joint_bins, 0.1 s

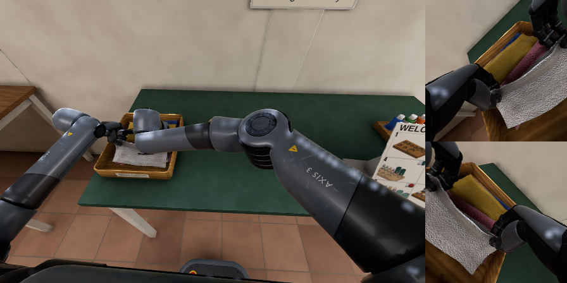R joints 89 -7 -98 56 61 -60 88, 562 256 81, -9 -1 -100, 99 14 -9, 9, tips 17 35 123, 25 61 124, 6 61 125, -14 60 121. L joints 4 55 -6 102 49 -64 12, 555 433 76, -8 0 -100, -99 6 8, 2, tips 18 -42 121, 25 -61 124, 6 -60 124, -14 -59 121. Torso joints 699. Base. Head 4 50. Camera 127 6 629, 64 5 -77, 7 -100 0

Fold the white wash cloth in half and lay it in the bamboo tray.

128 127 128 127 127 128 128 58 128 127 128 128 129 128 128 129 128 128 130 128 129 128 128 128 127 129 128 50 128 131 128 128 126 128 128 127 128 128 127 128 128 128 128 128 128 128
